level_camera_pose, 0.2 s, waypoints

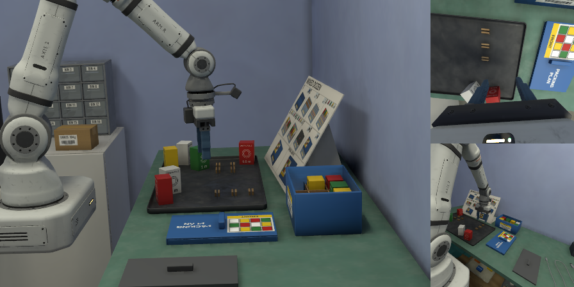R -44 377 1612, 0 100 3, 17 2 -99, 60. Base. Camera 520, -1 22 98, 100 4 0
R489594653500600503517502401060 B500500500

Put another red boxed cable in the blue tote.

R476595656500600503517503402060 B499500500
